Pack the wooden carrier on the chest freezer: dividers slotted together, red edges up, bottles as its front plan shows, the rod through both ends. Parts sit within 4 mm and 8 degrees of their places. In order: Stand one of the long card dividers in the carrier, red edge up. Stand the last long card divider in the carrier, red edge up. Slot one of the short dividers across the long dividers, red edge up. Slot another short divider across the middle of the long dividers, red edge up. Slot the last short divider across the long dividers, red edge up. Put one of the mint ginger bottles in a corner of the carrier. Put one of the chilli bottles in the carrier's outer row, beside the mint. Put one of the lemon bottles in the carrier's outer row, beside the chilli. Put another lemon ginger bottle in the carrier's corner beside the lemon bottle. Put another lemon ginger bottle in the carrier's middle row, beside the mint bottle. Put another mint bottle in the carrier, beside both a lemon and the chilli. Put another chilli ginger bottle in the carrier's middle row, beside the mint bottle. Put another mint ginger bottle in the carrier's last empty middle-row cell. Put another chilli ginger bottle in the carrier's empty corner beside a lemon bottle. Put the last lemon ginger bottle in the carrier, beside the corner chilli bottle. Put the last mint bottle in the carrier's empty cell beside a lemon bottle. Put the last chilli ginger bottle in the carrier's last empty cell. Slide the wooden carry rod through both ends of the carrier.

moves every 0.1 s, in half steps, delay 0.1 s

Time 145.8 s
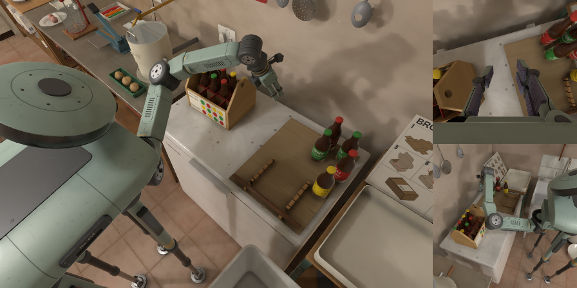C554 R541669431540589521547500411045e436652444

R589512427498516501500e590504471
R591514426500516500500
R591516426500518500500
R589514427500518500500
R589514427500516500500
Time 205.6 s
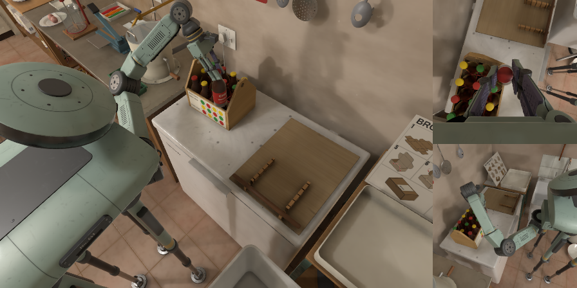C554 R487656449543586474448500415026e394659444

R517516518
hold
hold
R500496500500502500500
hold
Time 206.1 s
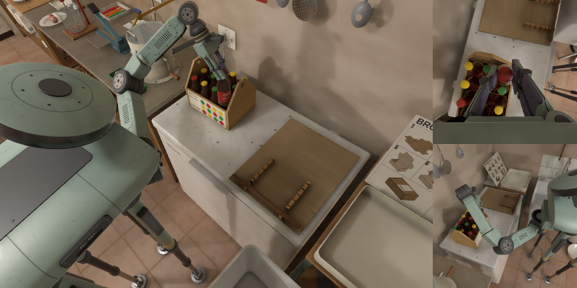C554 R491659454542587473446500416026e396660445

R500498500500500500500
R499498498
R504498494
R509502491
R509512491
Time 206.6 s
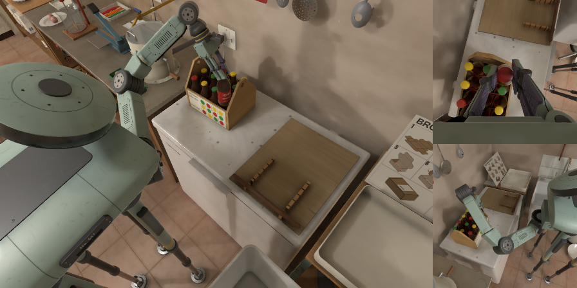C554 R492660453542587473446500416026e397659446

R503524496
R500528500
R498530501
R500534500
R500544500
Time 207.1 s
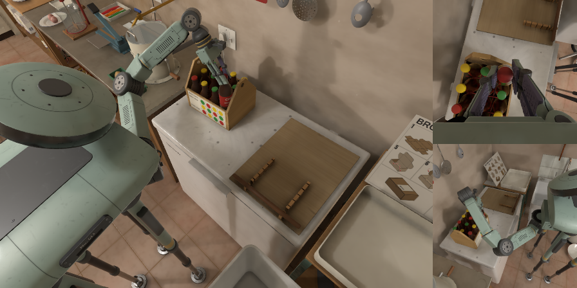C554 R493666452542587473446500416026e395663446

R498560501
R497574499
R497572499
R500560500
R500546500
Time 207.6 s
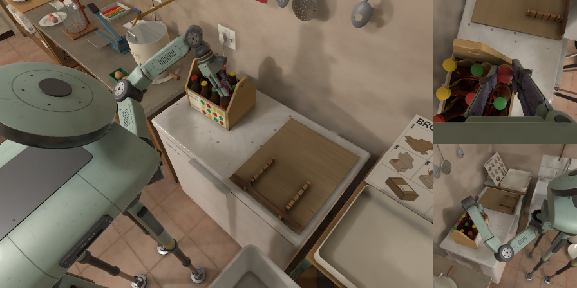C554 R493682452542586473446501416026e391674447

R498532501
R497514499
hold
hold
hold
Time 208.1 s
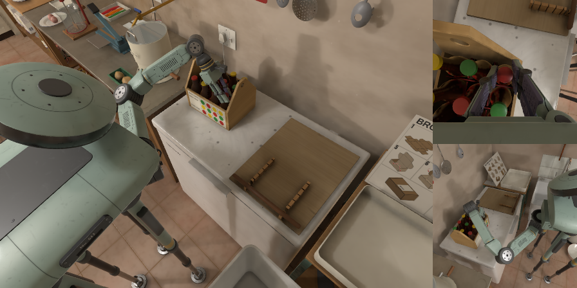C554 R493690452542587473446500416026e389678447

hold
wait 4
R500498500500500500511
hold
hold
hold
